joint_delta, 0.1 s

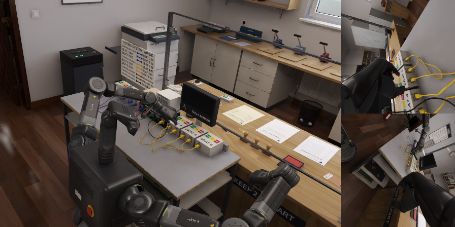R joints 116 69 -94 75 128 -84 -86, 506 -402 1072, 34 0 -94, 0 100 0, 20, tips 15 22 124, 15 72 125, 6 43 74, -10 40 66, -21 39 59. L joints 138 44 -147 86 -26 25 93, 627 270 1028, 56 13 -82, -28 96 -4, 20, tips 15 -22 125, 15 -72 126, 6 -43 74, -10 -41 65, -22 -39 59. Torso joints 247. Base. Camera -443 -798 1941, 61 62 -49, 74 -66 9

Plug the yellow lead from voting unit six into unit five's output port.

R499500500500500501499499t500500499i500500500m500500500r500500500l500500499 L547555490520372559658499t500500500i501500500m500500500r500501501l500500500 B500500500
